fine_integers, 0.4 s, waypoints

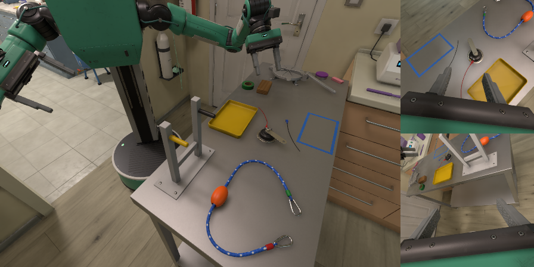R 560 -52 248, 14 79 -60, 77 -46 -43, 110. L 509 593 210, 64 8 -77, -9 -98 -17, 60. Camera 1074 245 505, -71 13 -70, 20 98 -2
56006,-5163,24786,-20972,-9213,-6383,11000,50934,59347,21004,-28242,2240,-10112,6000

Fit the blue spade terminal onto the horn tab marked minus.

55988,-5153,24789,-20960,-9214,-6392,11000,54846,68133,9208,-28114,5022,-3826,6000
